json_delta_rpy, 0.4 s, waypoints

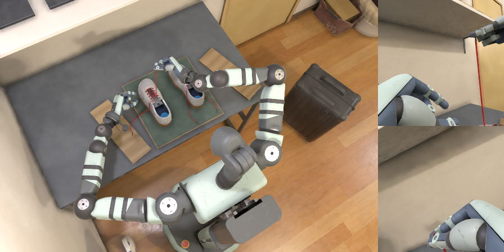R 570 -4 1134, 42 87 -26, 90 -44 0, 0, tips 12 37 105, 14 43 106, 5 37 54, -8 36 48. L 553 110 998, 6 -88 -47, -83 21 -51, 8, tips 12 -24 105, 13 -54 105, 6 -36 62, -8 -34 56. Base. Camera -30 280 2260, 27 -23 -94, -51 -86 6

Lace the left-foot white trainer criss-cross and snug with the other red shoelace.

{"right": {"position": {"x": 0.1, "y": -0.2, "z": -0.2}, "thumb": {"thumb_x": 1.6, "thumb_y": 10.4, "thumb_z": -3.9}, "index": {"index_x": 1.2, "index_y": -9.6, "index_z": -3.3}, "middle": {"middle_x": 0.0, "middle_y": -0.3, "middle_z": -0.4}, "ring": {"ring_x": 0.0, "ring_y": 0.0, "ring_z": -0.1}}, "left": {"position": {"x": -5.2, "y": -9.5, "z": 21.2}, "rotation": {"roll": -12.6, "pitch": 8.0, "yaw": 8.3}, "thumb": {"thumb_x": -0.2, "thumb_y": 0.0, "thumb_z": 0.0}, "index": {"index_x": -0.5, "index_y": 0.0, "index_z": 0.2}, "middle": {"middle_x": -0.9, "middle_y": 0.0, "middle_z": -0.2}, "ring": {"ring_x": 0.0, "ring_y": 0.4, "ring_z": -0.8}}}
